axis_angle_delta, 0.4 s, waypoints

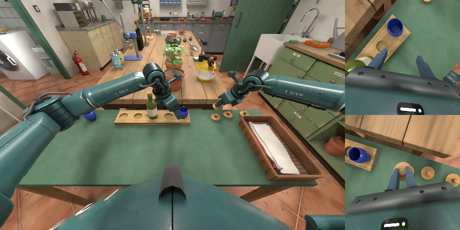R 575 -243 915, 43 24 -87, 51 -86 1, 17. L 503 -7 932, 19 -32 -93, -87 -50 0, 78. Base. Head 0 45. Camera 111 0 1297, 71 0 -71, 0 -100 0

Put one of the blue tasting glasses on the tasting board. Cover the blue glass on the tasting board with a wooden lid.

right position: 0.0 1.2 0.0; rotation: -0.61 0.06 -0.79 0.1; gripper: 1.4
left position: -3.4 6.4 0.5; rotation: 0.50 0.26 -0.83 6.2
base: 0.0 0.0 0.0
head: 0.1 -0.1
